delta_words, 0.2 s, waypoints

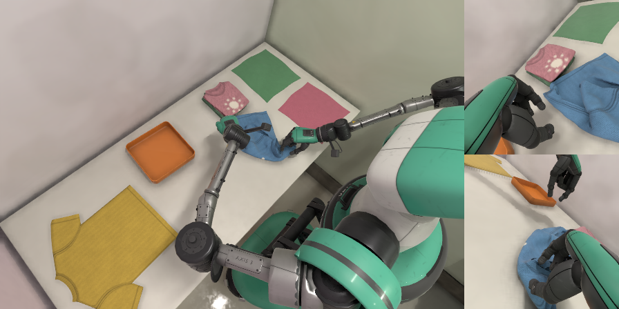R 316 939 521, -30 95 -9, -94 -28 20, 16, tips 15 25 124, 15 68 125, 6 44 74, -10 40 66, -21 39 60. L 89 868 541, 13 99 10, 29 6 -96, 14, tips 15 -26 124, 15 -68 126, 6 -43 74, -10 -41 66, -21 -39 60. Base. Camera 992, 9 88 46, 100 -10 0

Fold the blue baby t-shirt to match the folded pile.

R right 5 up 20 away 10 tipaway 0 open 1t500500500i500500500m500500500r500500500l500501499 L right 20 down 10 away 20 tipaway 0 open 1t500500500i500500500m500500499r500500500l499500500 B500500500
